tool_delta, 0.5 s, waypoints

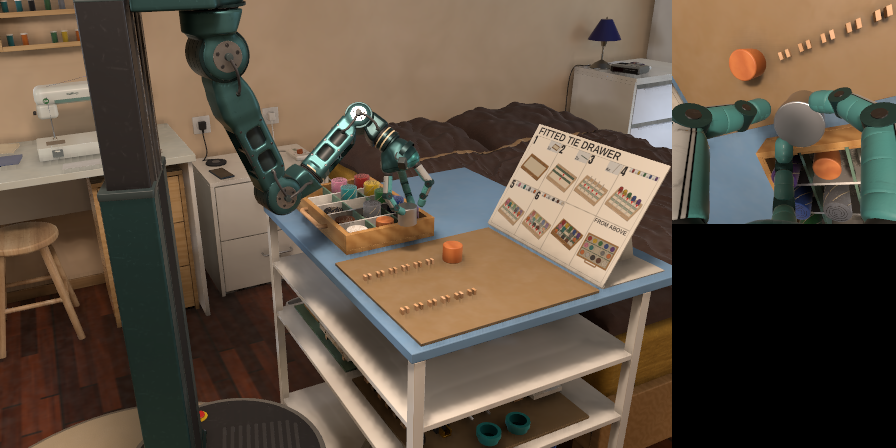R 167 578 1466, 28 95 -14, -84 31 44, 42, tips 0 -22 148, 29 17 151, -28 16 151. Base. Camera 724, -1 39 92, 100 3 0

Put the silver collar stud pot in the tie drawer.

R427685441499496492486t500500500i484491494m516491494 B500500500
